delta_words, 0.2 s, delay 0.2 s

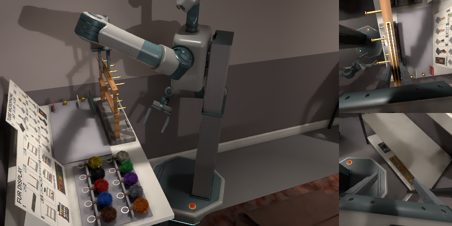R -51 1187 1649, -36 80 -47, -89 -14 44, 128. L -318 715 1508, 1 100 1, -93 1 -36, 28. Base. Camera 1828, 3 54 84, 100 -5 0

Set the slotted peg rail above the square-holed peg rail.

R right 0 tipaway 0 L right 1 down 6 away 1 tipnear 1 tipleft 1 close 28 B500500500
